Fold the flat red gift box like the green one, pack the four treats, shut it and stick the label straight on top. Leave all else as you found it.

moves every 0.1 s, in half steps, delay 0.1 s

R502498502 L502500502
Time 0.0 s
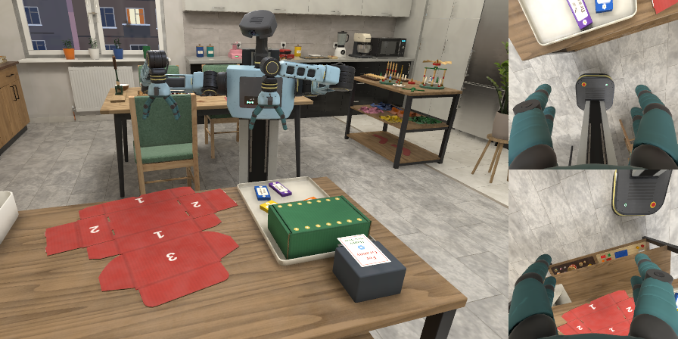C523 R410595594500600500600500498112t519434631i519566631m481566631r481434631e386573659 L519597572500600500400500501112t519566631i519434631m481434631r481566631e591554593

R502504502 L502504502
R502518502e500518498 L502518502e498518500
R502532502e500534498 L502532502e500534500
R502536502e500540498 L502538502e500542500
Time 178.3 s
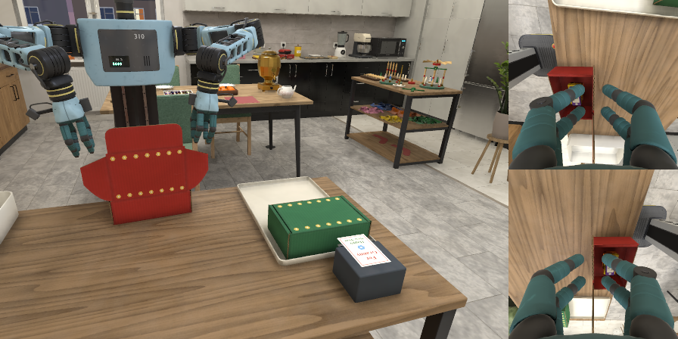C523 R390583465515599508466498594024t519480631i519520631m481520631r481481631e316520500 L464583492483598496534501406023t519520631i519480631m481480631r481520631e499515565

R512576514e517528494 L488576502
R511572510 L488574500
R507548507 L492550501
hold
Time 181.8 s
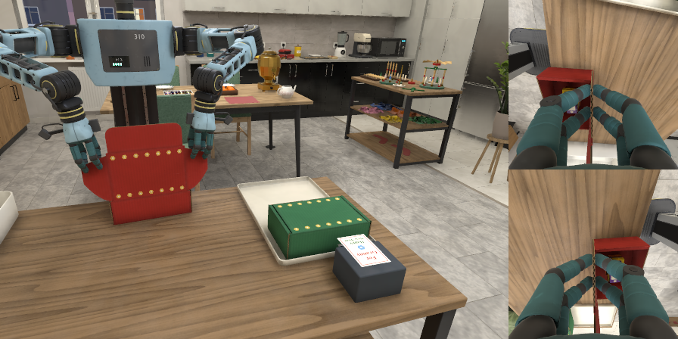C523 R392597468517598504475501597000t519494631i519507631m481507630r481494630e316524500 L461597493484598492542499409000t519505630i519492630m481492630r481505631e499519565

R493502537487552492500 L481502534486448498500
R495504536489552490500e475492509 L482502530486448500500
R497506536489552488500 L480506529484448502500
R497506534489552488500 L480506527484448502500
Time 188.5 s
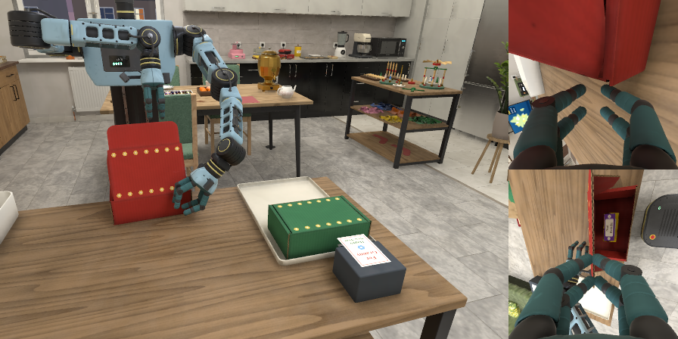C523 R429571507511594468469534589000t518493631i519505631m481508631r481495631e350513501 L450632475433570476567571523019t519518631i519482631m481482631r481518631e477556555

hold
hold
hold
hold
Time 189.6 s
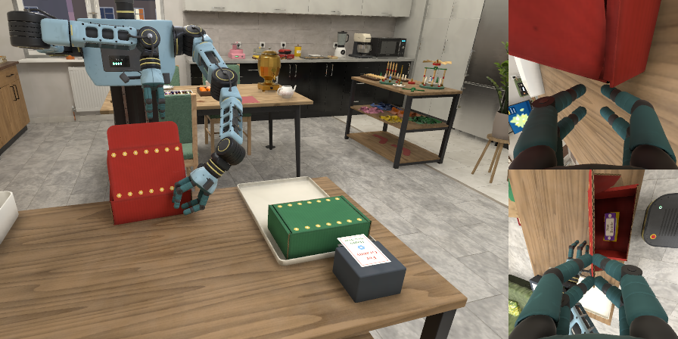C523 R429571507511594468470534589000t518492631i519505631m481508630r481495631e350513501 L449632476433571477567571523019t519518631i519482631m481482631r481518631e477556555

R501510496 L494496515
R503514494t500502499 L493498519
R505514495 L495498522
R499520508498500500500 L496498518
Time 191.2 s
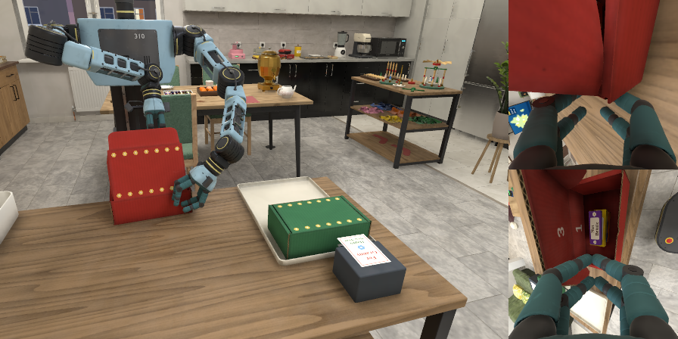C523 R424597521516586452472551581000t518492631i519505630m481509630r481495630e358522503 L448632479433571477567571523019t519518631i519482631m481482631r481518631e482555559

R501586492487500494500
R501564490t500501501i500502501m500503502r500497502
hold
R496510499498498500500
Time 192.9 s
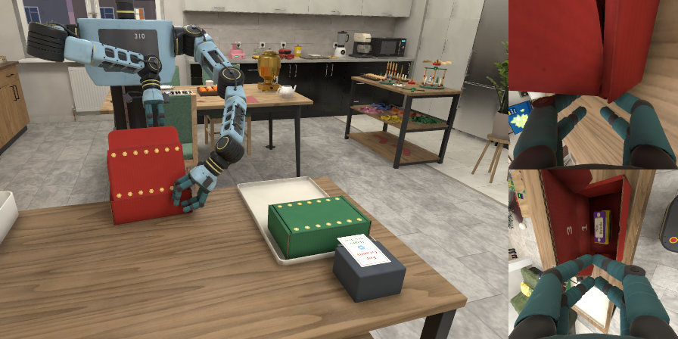C523 R424584522516586452472550582000t518493630i519507630m481509629r481494629e356518502 L448632479433571477567571523019t519518631i519482631m481482631r481518631e482555559

R511458461520500505500t500509495i500486492m500487493r500513492
R504482484t500520487i500471478m500471480r500529479
Rt500525482i500465468m500464470r500535469
Rt500519488i500473478m500472480r500527479
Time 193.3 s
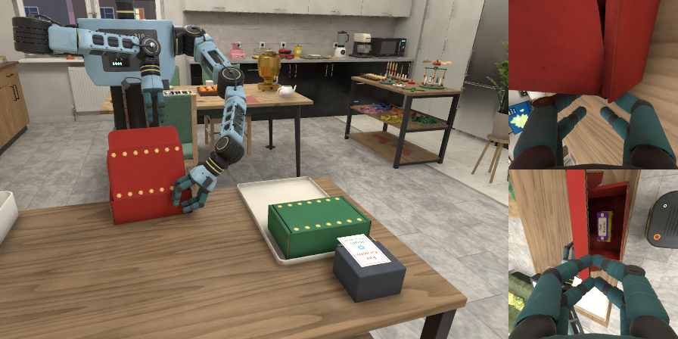C523 R426577516513592462471540587000t518494628i519505628m481507628r481497628e352516501 L448632479433571477567571523019t519518631i519482631m481482631r481518631e482555559

Rt500512493i500481486m500480487r500519487
Rt500506497i500489493m500489494r500510494
Rt500499500i500498499m500499499r500501499
R496500499t500496502i500504502m500504502r500496502
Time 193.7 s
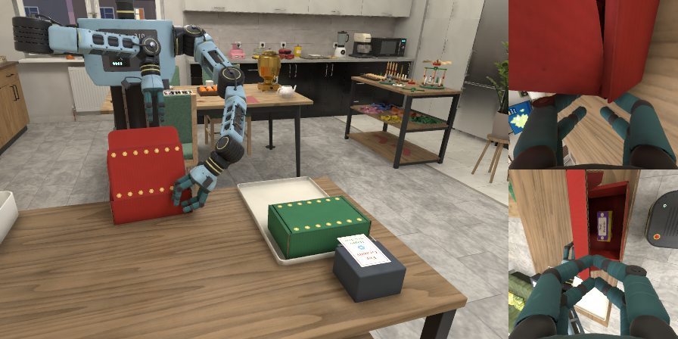C523 R426577516513591462471540587000t518494628i519505628m481507628r481496628e352516501 L448632479433571477567571523019t519518631i519482631m481482631r481518631e482555559

Rm500504501r500496501
Ri500503501
R498500502t500509496i500487493m500488493r500512493
Rt500521487i500471479m500470480r500529479
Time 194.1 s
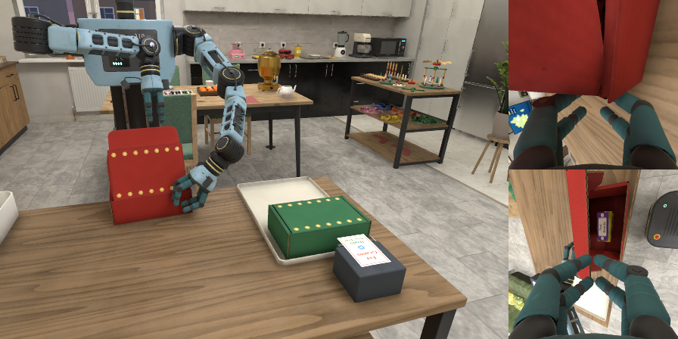C523 R426577516514591462471541587001t518491629i519508629m481511629r481493629e352516501 L448632479433571477567571523019t519518631i519482631m481482631r481518631e482555559

Rt500527481i500463467m500463469r500536468
Rt500521486i500470475m500470477r500530476
Rt500515491i500477484m500477485r500522484
Rt500509495i500485490m500486491r500514491
Rt500502499i500494497m500494497r500505497
Rt500496502i500504502m500504502r500496502
Rt500496502i500505502m500505502r500495502
hold
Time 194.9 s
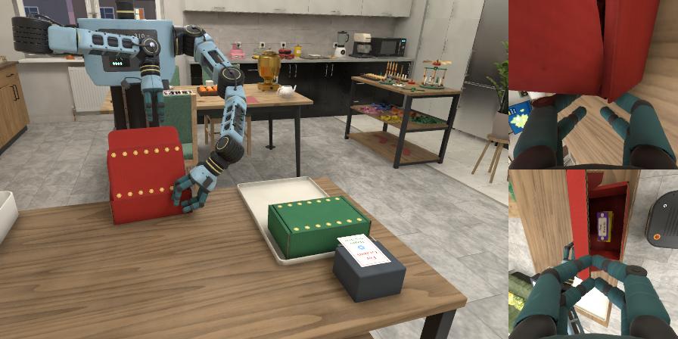C523 R426577516513591462471540587000t518492629i519506628m481509628r481495628e352516501 L448632479433571477567571523019t519518631i519482631m481482631r481518631e482555559

Rt500504499i500495498m500496498r500504498
Rt500517491i500476486m500477487r500523486
Rt500527482i500463471m500463472r500536471
Ri500466471
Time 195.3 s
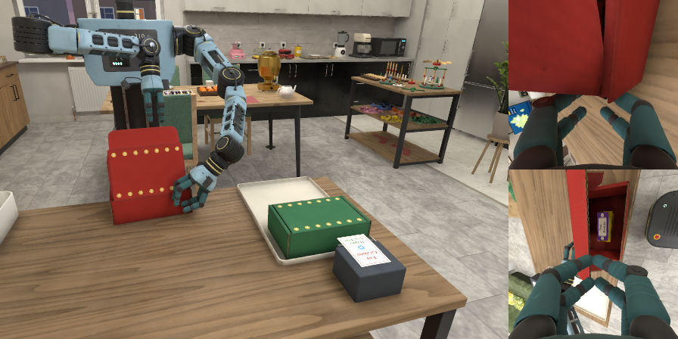C523 R426577516513591462471541587000t518494628i519505627m481508627r481496627e352516501 L448632479433571477567571523019t519518631i519482631m481482631r481518631e482555559

Rt500518488i500474480m500474481r500525481
Rt500512493i500482487m500482488r500517488
Rt500506497i500490494m500491495r500509495
Rt500500501i500499500m500501500r500499500
Rt500496502i500505502m500505502r500494502
Rm500505502
Rr500496502
Rt500509496i500488494m500488494r500512494
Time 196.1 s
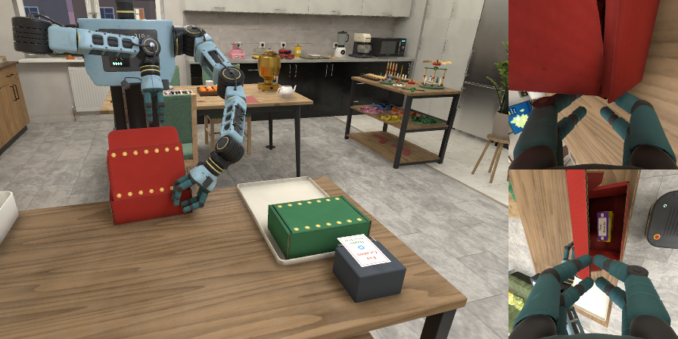C523 R426577516513591462471541587001t518491629i519508628m481512629r481492628e352516501 L448632479433571477567571523019t519518631i519482631m481482631r481518631e482555559

Rt500521488i500471480m500470481r500529481
Rt500528481i500462468m500461469r500537468
Rt500522485i500469475m500470477r500530476
Rt500516490i500477484m500477485r500522484
Rt500510495i500485491m500486492r500514491
Rt500504498i500494497m500495497r500505497
Rt500497502i500504502m500504502r500496502
Rt500496502i500505502m500505502r500495502
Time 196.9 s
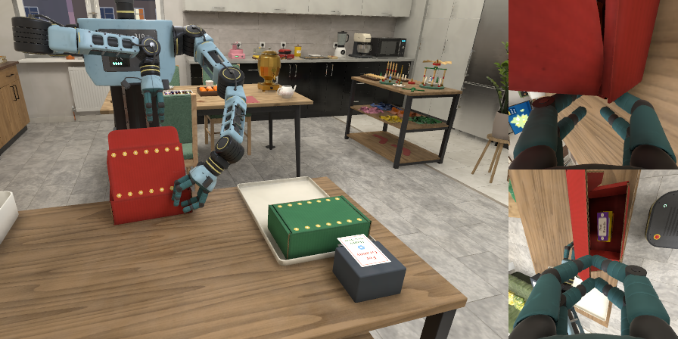C523 R426577516513591462471541587000t518493628i519505627m481508627r481496627e352516501 L448632479433571477567571523019t519518631i519482631m481482631r481518631e482555559

hold
Rt500502499i500497499m500498499r500502499
Rt500516492i500478487m500478488r500521488
Rt500527483i500464472m500464474r500535473
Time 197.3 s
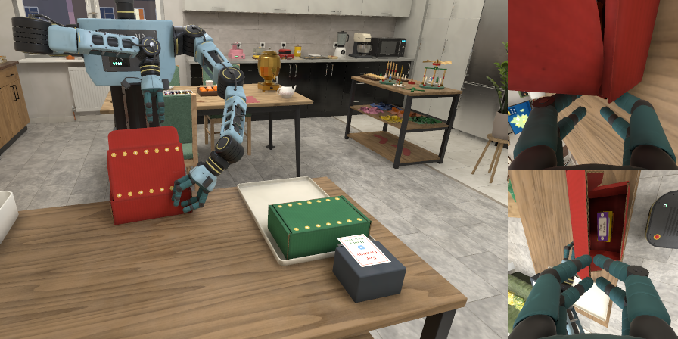C523 R426577516513591462471541587000t518492629i519507628m481510628r481494628e352516501 L448632479433571477567571523019t519518631i519482631m481482631r481518631e482555559

Rt500525482i500466470m500466472r500533471
Rt501519487i500473479m500473480r500526480
Rt501513492i500481487m500481488r500518488
Rt500507497i500489494m500490495r500510495
Rt500501500i500499499m500499500r500501500
Rt500496502i500505502m500505502r500494502
Rm500505502
hold
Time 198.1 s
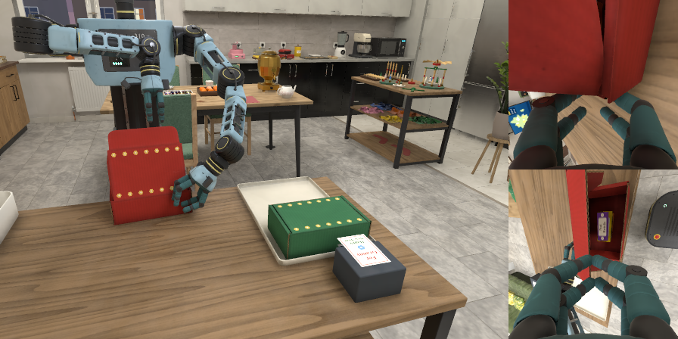C523 R426577516513591462471541587000t518491629i519507628m481510628r481494628e352516501 L448632479433571477567571523019t519518631i519482631m481482631r481518631e482555559

Rt500509496i500488494m500488494r500512494
Rt500522487i500471480m500470480r500529480
Rt500528480i500463468m500462468r500538468
Rt500521485i500470475m500470476r500530476
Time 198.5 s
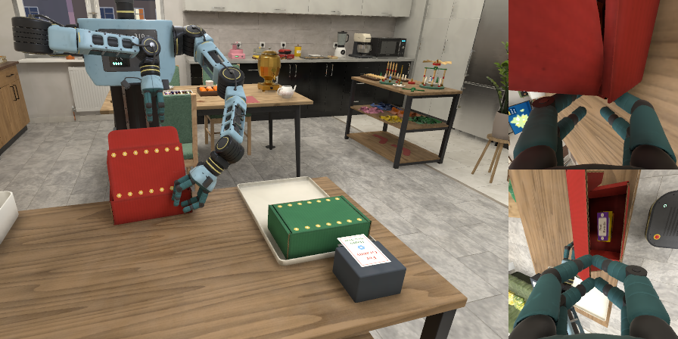C523 R426577516513591462471541587000t519494628i519504627m481507627r481496626e352516501 L448632479433571477567571523019t519518631i519482631m481482631r481518631e482555559

Rt500515491i500478484m500477485r500522485
Rt500509495i500486491m500485492r500514492
Rt500503499i500495497m500494497r500505497
Rt500497502i500504502m500504502r500496502
Rt500496502i500505502m500505502r500494502
Ri500504502r500495502
Rt500508496i500489494m500489494r500511494
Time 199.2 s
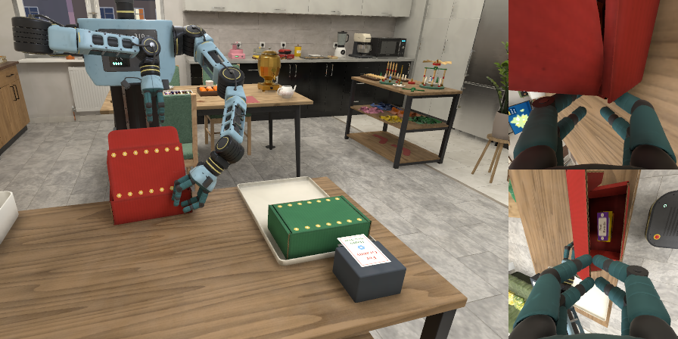C523 R426577516513591462471541587001t519490630i519508628m481511629r481492628e352516501 L448632479433571477567571523019t519518631i519482631m481482631r481518631e482555559

Rt500521487i500471480m500471480r500528480
Rt500528481i500463468m500462469r500537468
Rt500522486i500470476m500470477r500529477
Rt500516491i500477484m500477485r500522485
Rt500510495i500486491m500486492r500514492
Rt500504499i500494498m500494498r500505498
Rt500497502i500504502m500504502r500496502
Rt500496502i500505503m500505503r500494503
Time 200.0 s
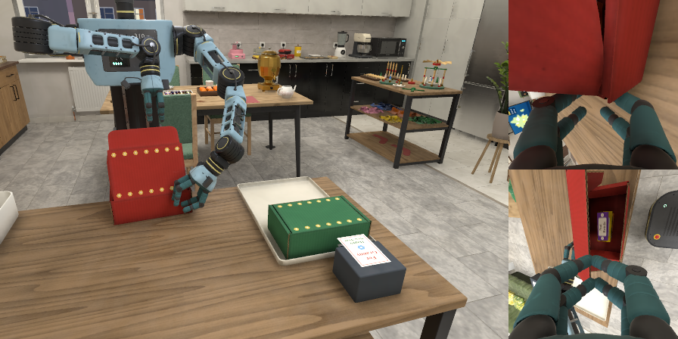C523 R426577516513591462471541587000t519493628i519504626m481507627r481497626e352516501 L448632479433571477567571523019t519518631i519482631m481482631r481518631e482555559

Ri500504502m500504502r500495502
Rt500503499i500497499m500498499r500502499
Rt500516492i500478487m500478487r500522487
Rt500527483i500464472m500464473r500536472
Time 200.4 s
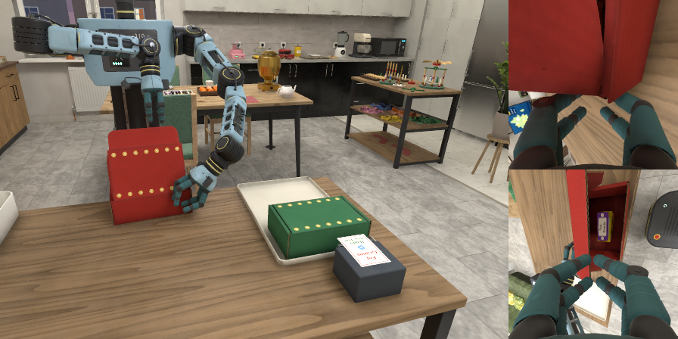C523 R426577516513591462471541587000t519492629i519507628m481510629r481493628e352516501 L448632479433571477567571523019t519518631i519482631m481482631r481518631e482555559

Rt500525482i500466470m500466472r500533471
Rt500519488i500473479m500473481r500526480
Rt500513493i500481487m500481488r500518488
Rt500507496i500490493m500489494r500509494
Rt500501500i500499499m500499500r500500499
Rt500496502i500505502m500505502r500494502
Rm500505502r500495502
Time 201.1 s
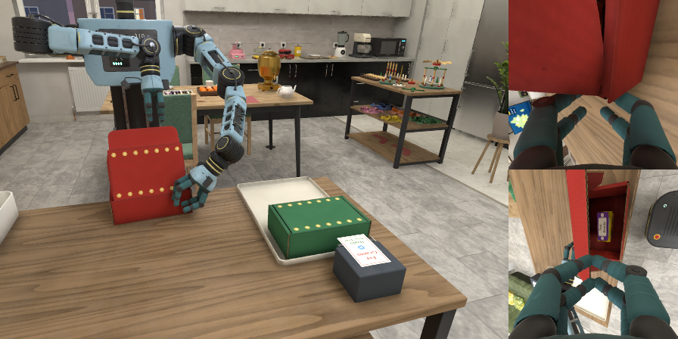C523 R426577516513591462471541587000t519494628i519505627m481508627r481496627e352516501 L448632479433571477567571523019t519518631i519482631m481482631r481518631e482555559

hold
Rt500510495i500486492m500486493r500514493
Rt500522486i500469478m500469479r500530479
Rt500527480i500464468m500462469r500537468
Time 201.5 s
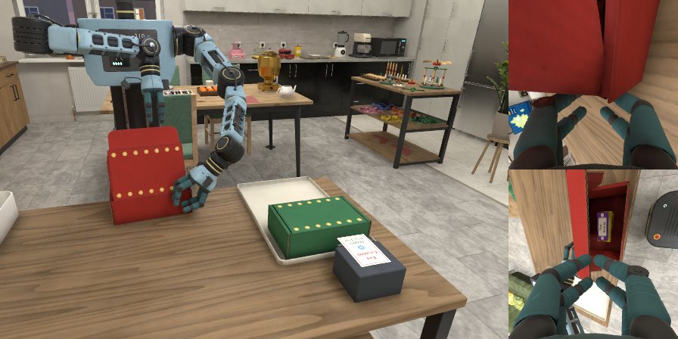C523 R426577516513591462471541587000t519492629i519507628m481510628r481494628e352516501 L448632479433571477567571523019t519518631i519482631m481482631r481518631e482555559

Rt500521486i500471476m500470477r500530477
Rt500515491i500478484m500477485r500522485
Rt500509495i500486491m500485491r500514491
Rt500503499i500495497m500494497r500505497
Rt500497502i500504502m500504502r500496502
Rt500496502i500505502m500505502r500494502
Ri500504502r500495502
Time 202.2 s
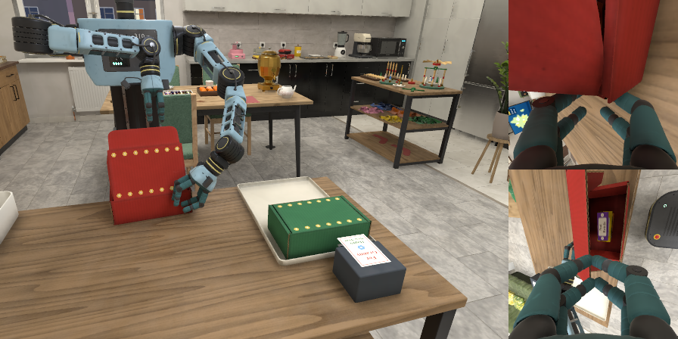C523 R426577516513591462471541587000t519493629i519505626m481508627r481496627e352516501 L448632479433571477567571523019t519518631i519482631m481482631r481518631e482555559

Rt500506498i500492497m500492497r500507497
Rt500519490i500474484m500474484r500526484
Rt500529480i500462468m500462469r500538468
Rt500523484i500468474m500468475r500531474
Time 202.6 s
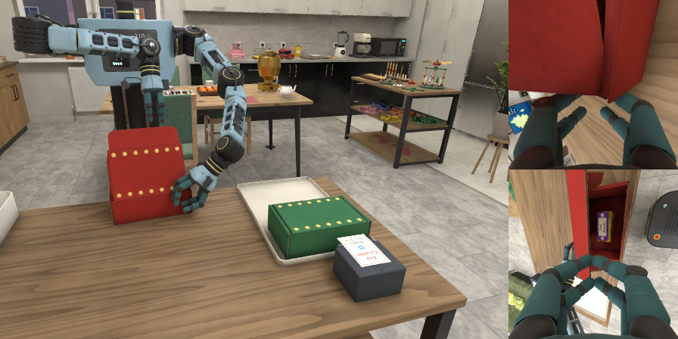C523 R426577516513591462471541587000t519494629i519504627m481507627r481496627e352516501 L448632479433571477567571523019t519518631i519482631m481482631r481518631e482555559

Rt500517489i500476482m500476483r500523482
Rt500511494i500484490m500484490r500515490
Rt500505498i500493496m500492496r500507496
Rt500499501i500502501m500502501r500498501
Rt500497501i500505502m500505502r500494502
Rt500497501m500505502r500495502
Rm500503501
Rt500512493i500483490m500483490r500517490
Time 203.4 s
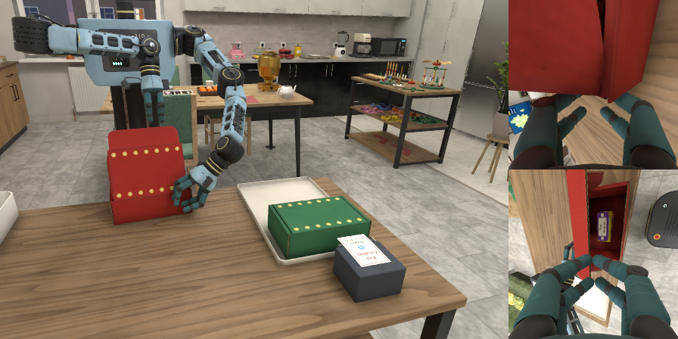C523 R426577516513591462471541587001t519491630i519508628m481511629r481492628e352516501 L448632479433571477567571523019t519518631i519482631m481482631r481518631e482555559

Rt500524485i500467476m500466476r500533476
Rt500527481i500464468m500463469r500537468
Rt500521487i500472477m500471478r500529478
Rt500515492i500479485m500478486r500521486
Rt500509495i500487492m500486492r500513492
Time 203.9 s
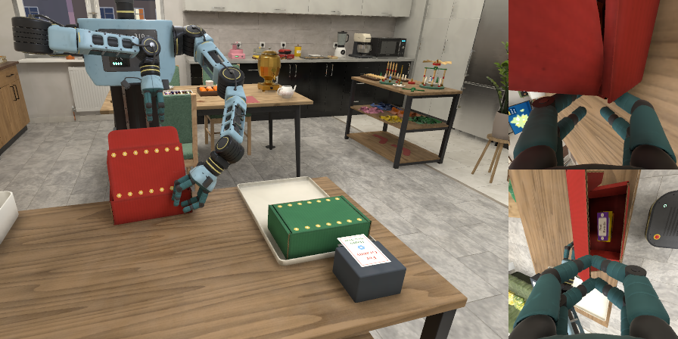C523 R426577516513591462471541587000t519493628i519504626m481507627r481497626e352516501 L448632479433571477567571523019t519518631i519482631m481482631r481518631e482555559

Rt500503499i500496498m500495498r500504498
Rt500496502i500506502m500505502r500495502
Ri500505502m500505502r500494502
Ri500504502r500495502
Rt500510495i500487493m500487493r500513493
Rt500523487i500470479m500470480r500530479
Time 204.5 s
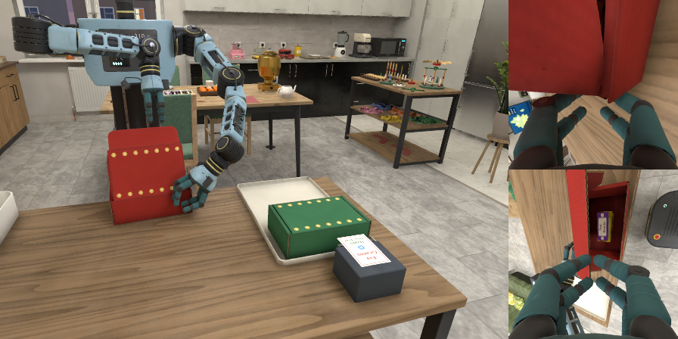C523 R426577516513591462471541587002t519490630i519508628m481512629r481492628e352516501 L448632479433571477567571523019t519518631i519482631m481482631r481518631e482555559

Rt500527480i500464468m500462469r500537468
Rt500521486i500471477m500470478r500529477
Rt500514491i500479485m500478486r500521485
Rt500508496i500487492m500486493r500513492
Rt500502499i500496498m500495498r500504498
Rt500496503i500505503m500505503r500495503
Rm500505502r500494502
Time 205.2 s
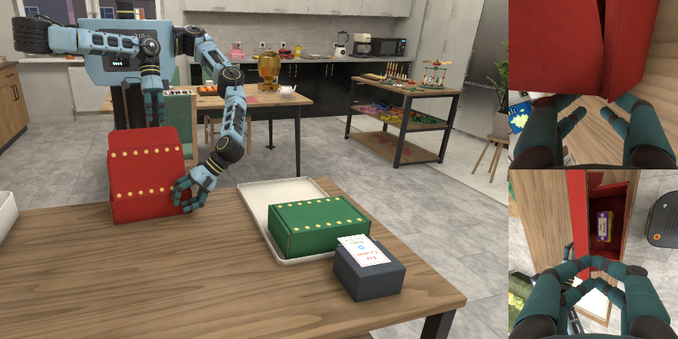C523 R426577516513591462471541587000t519493628i519505626m481508627r481496627e352516501 L448632479433571477567571523019t519518631i519482631m481482631r481518631e482555559

Ri500504502r500496502
Rt500510495i500487493m500487493r500513493
Rt500523486i500470479m500469479r500530479
Rt500527480i500464468m500462469r500537468
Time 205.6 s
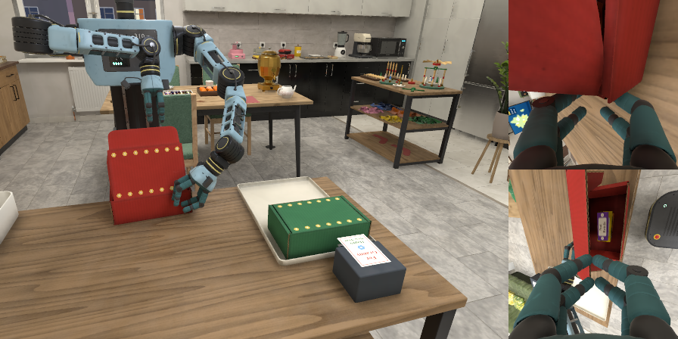C523 R426577516513591462471541587000t519493629i519505627m481508627r481496627e352516501 L448632479433571477567571523019t519518631i519482631m481482631r481518631e482555559

Rt500521486i500471477m500470478r500529477
Rt500515491i500479485m500478486r500521485
Rt500509495i500487492m500486492r500513492
Rt500502499i500496498m500495498r500504498
Rt500496502i500506502m500505502r500495502
Rm500505502r500495502
Ri500504502
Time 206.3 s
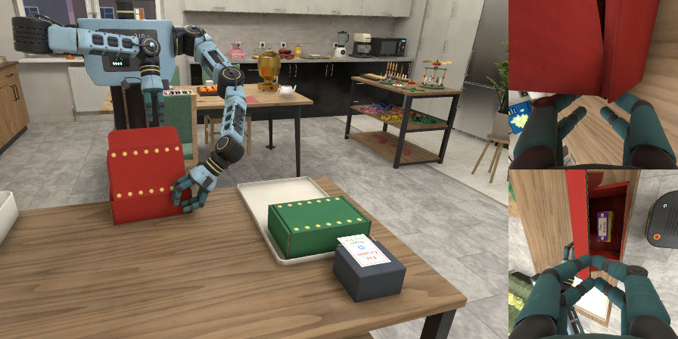C523 R426577516513591462471541587000t519491629i519506627m481509628r481494627e352516501 L448632479433571477567571523019t519518631i519482631m481482631r481518631e482555559

Rt500509496i500488494m500489494r500511494
Rt500522487i500471481m500471481r500528480
Rt500528480i500463468m500462469r500537468
Rt500523485i500469476m500469477r500530476
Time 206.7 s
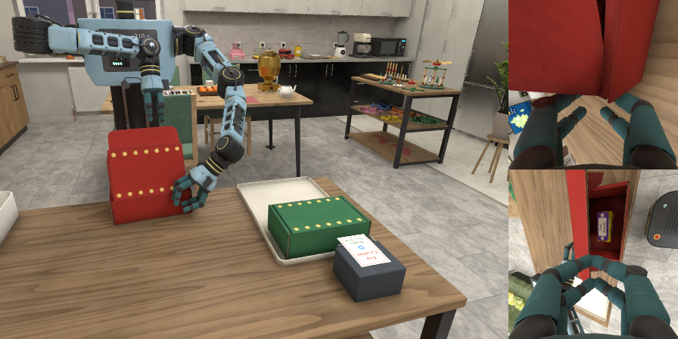C523 R426577516513591462471541587000t519494628i519503626m481506627r481497626e352516501 L448632479433571477567571523019t519518631i519482631m481482631r481518631e482555559

Rt500517490i500477484m500477484r500523484
Rt500511494i500485491m500485491r500515491
Rt500504498i500494497m500494497r500506497
Rt500493504i500508504m500504503r500492504
Rt500494503i500507503m500502502
Rt500496502i500505503m500501502r500494503
Rt500500501i500503503m500501503r500497503
Ri500501502
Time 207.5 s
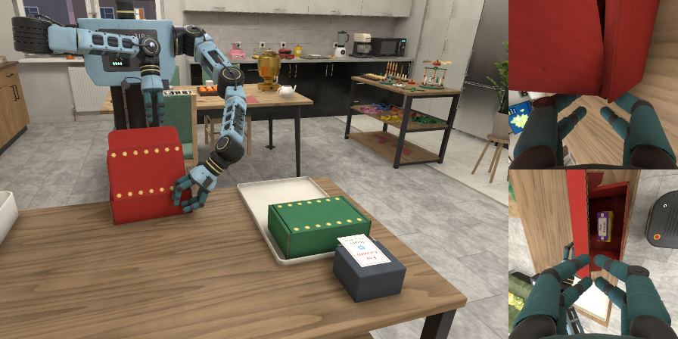C523 R426577516513591462471541587005t519488631i519510630m481510629r481490630e352516501 L448632479433571477567571523019t519518631i519482631m481482631r481518631e482555559

Rt500502500i500500501r500501501
Rm500499500
Ri500499501m500499500
Rt500501500i500499500r500501500
Rt500501500i500499500m500499500
Rt500501500i500499500m500499500r500501500
Rt500501500i500498500m500499500r500501500
Rt500501500m500499500
Ri500499500
R498502500
R501516496498500500500
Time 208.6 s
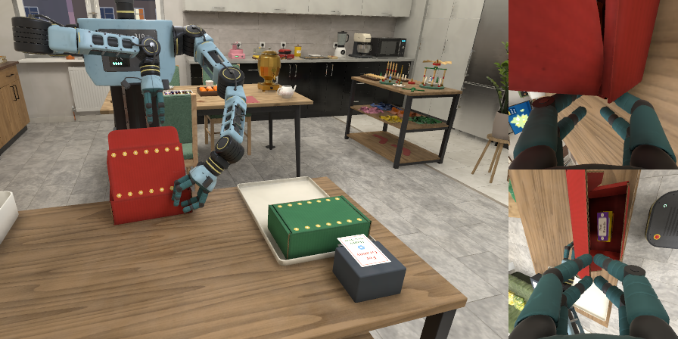C523 R426577516514591462471541587000t519492631i519508631m481508631r481492631e352516501 L448632479433571477567571523019t519518631i519482631m481482631r481518631e482555559

R501530492496498499500
R500540500494498499500
R495542509492498497500e512510504
R492542515490500497500
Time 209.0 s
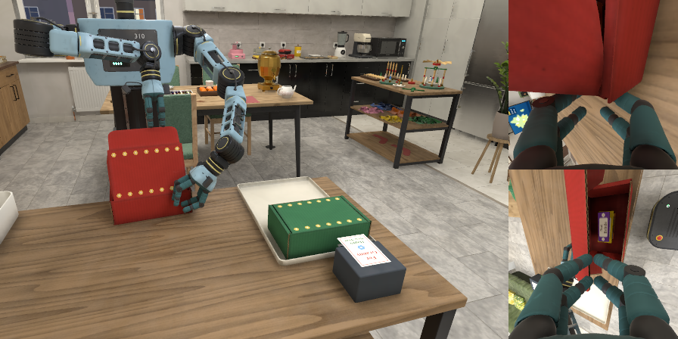C523 R426581515514591460470542586000t519492631i519508631m481508631r481492631e352518501 L448632479433571477567571523019t519518631i519482631m481482631r481518631e482555559

R492544515488500496500r500498501
R494548513488500496500r500497502
R494552511488500496500r500496502
R495556507488500496500
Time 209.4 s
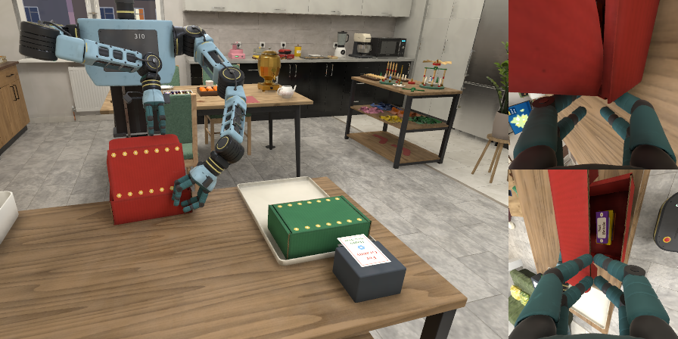C523 R425589517516588454471548583000t519492631i519508631m481508631r481492631e355520502 L449632479433571477567571523019t519518631i519482631m481482631r481518631e482555559

R498558502488500496500
R501560494488500496500r500499501
R501554490490500497500r500501500
R501536490494500497500r500503499
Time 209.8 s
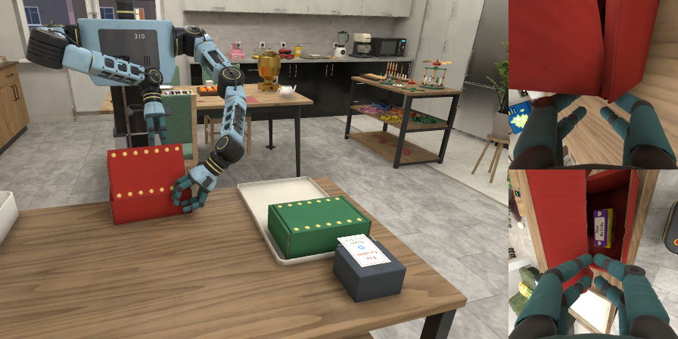C523 R425599518518584448473555579000t519492631i519508631m481508631r481490632e359525503 L448632479433571477567571523019t519518631i519482631m481482631r481518631e482555559

R499518496r500506498
Rr500507497
Rr500504498
Rr500500499
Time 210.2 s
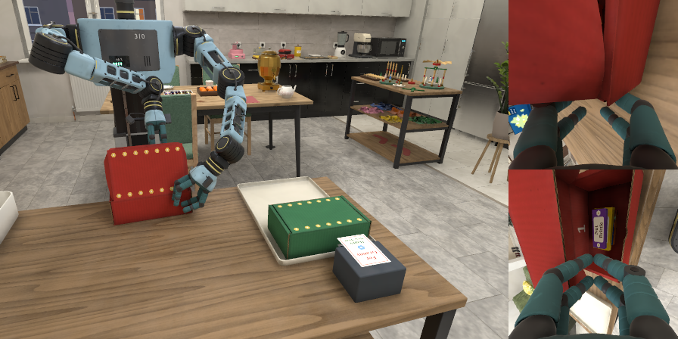C523 R426604516519582446473557578000t519492631i519508631m481508631r481494631e360528504 L449632479433571477567571523019t519518631i519482631m481482631r481518631e482555559

Rr500498501
hold
R498498502r500498501
R498496502
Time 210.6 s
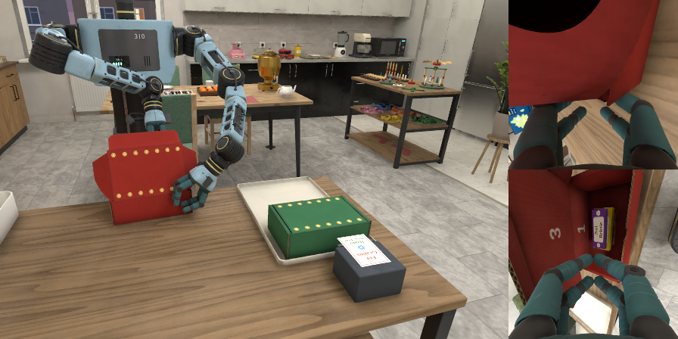C523 R426604516519582446473557578000t519492631i519508631m481509631r481493631e360528504 L449632479433571477567571523019t519518631i519482631m481482631r481518631e483555559

Lt500500501
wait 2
Lt499500500
Rt500499500i500501500m500501500r500499500 Lt499501500i500499500m500499500
R475510503502498498500t500489500i500511500m500510500r500489500 L523490507495508495500r500501500
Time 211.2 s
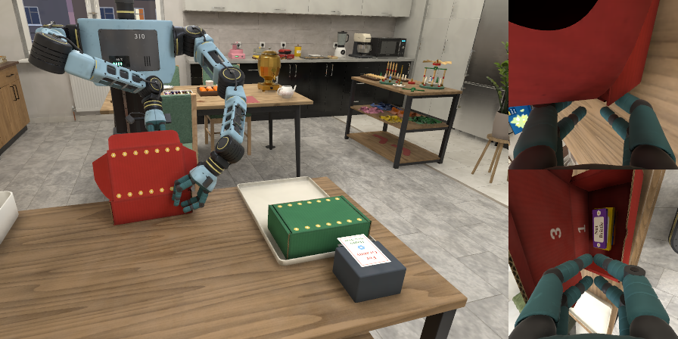C523 R426603516519582446473557578000t519492631i519508631m481509631r481492631e360528504 L449632479433571477567571523019t518518632i519482631m481482631r481518631e483555559

R441524502505496495500 L567480513486518488500t500502499
R406534495509494491500m500509500 L594470519474530480500t501501499
R383534484514492488500 L596466523469538475500
R373528472518492486500 L579464527463544473500e547466527
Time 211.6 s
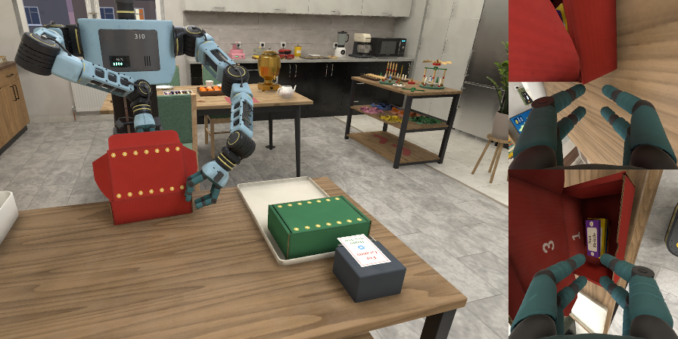C523 R413608515524583451473555579021t519481631i519518631m481518631r481482631e346528500 L462628482437574477575566503022t519520631i519481631m481481631r481519631e488552562

R368520463518492486500 L565464527464546471500
R372514460520492487500e295492520 L552468530462548470500
R381510455520492487500e283510552 L544468530462546470500
R392510451518492486500e295516578 L534470531460548470500
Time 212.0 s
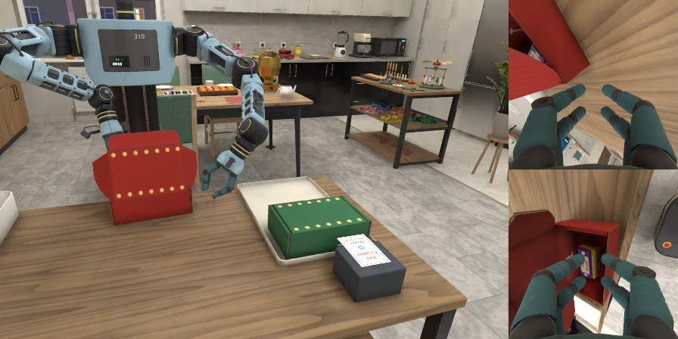C523 R393611509533586461473548583022t519481631i519519631m481519631r481481631e321525499 L472623486443579477581550471022t519520631i519481631m481481631r481519631e495547567

R401508446516492486500e329510593 L528470534462548470500
R415506442516492486500e372502589 L521472535462548470500
R432502436516492486500e409500576 L517472537462548470500
R451498431516492486500e444498553 L509474540460548470500
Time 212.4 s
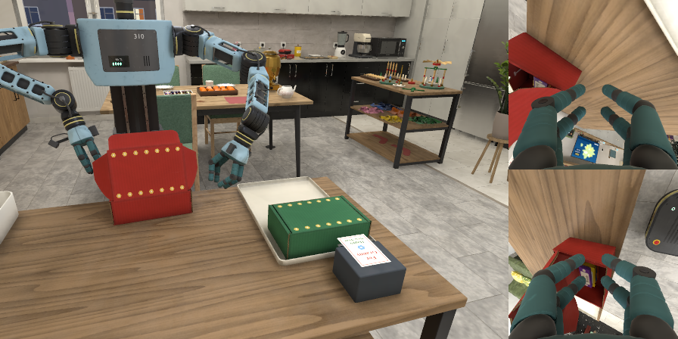C523 R377613500542586473472541587022t519481631i519519631m481519631r481481631e289528514 L477618491451583473575524439022t519520631i519481631m481481631r481519631e503543576

R466496427516492486500e470498530 L500476542460548470500
R480496425516492486500e495498505 L492476543462548470500
R493494420514492486500 L484476542462548470500
R520490416512492488500 L471476536463546473500
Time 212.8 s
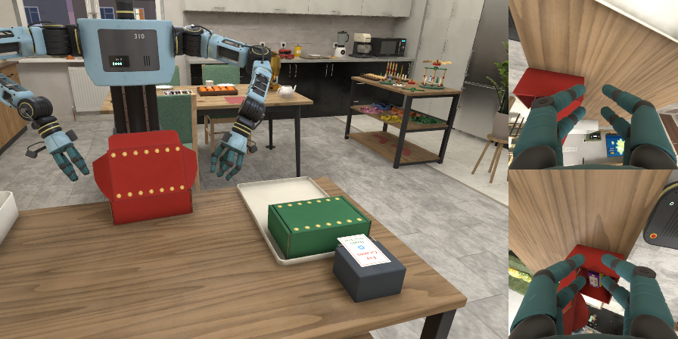C523 R371613485551584485471534590022t519481631i519519631m481519631r481481631e282527520 L477613499459584465552490415022t519520631i519481631m481481631r481519631e509537589

R551484412510494489500 L453478530465542475500
R558486433507496493500 L455484520474530482500
R539490463 L472490510485518490500
hold
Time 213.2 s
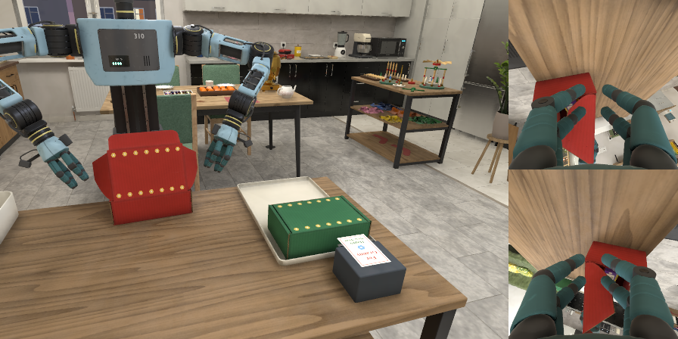C523 R378611473556582491470531590022t519481631i519519631m481519631r481481631e290527514 L471611502461582459532470410022t519520631i519481631m481481631r481519631e510536594

hold
hold
hold
hold
